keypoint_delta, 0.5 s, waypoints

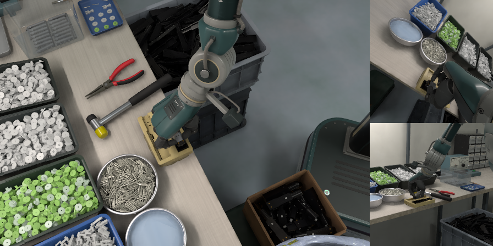R -49 698 303, 6 100 1, -88 6 -46, 7, tips 18 31 107, 18 61 109, 6 45 64, -11 42 57, -22 41 52. Camera 737, -5 90 44, 100 5 0

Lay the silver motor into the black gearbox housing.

R503505504488502492500500498t500503498i500494498m500500500r500500500l501499500
